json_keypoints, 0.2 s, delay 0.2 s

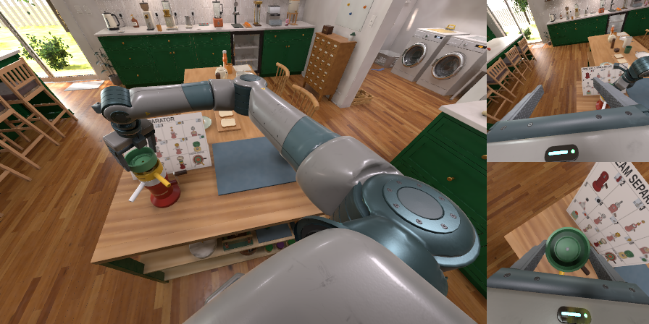R 685 22 273, 34 15 -93, 39 -92 -1, 101. L 562 324 616, 85 -23 -47, -28 -96 -3, 128. Base. Head -36 48. Camera 120 -44 721, 54 -39 -75, -59 -81 0
{"right": {"points": [644.9, 4.3, 384.9, 661.4, 77.9, 273.6, 708.9, -33.8, 272.9]}, "left": {"points": [460.1, 351.5, 671.9, 542.0, 252.6, 613.7, 582.8, 394.8, 617.7]}, "base": [0.0, 0.0, 0.000], "head": [-0.627, 0.839]}

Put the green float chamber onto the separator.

{"right": {"points": [644.5, 4.5, 370.7, 662.9, 73.5, 259.4, 706.6, -29.0, 258.8]}, "left": {"points": [460.0, 351.1, 672.0, 542.0, 252.3, 613.7, 582.8, 394.5, 617.8]}, "head": [-0.625, 0.838]}
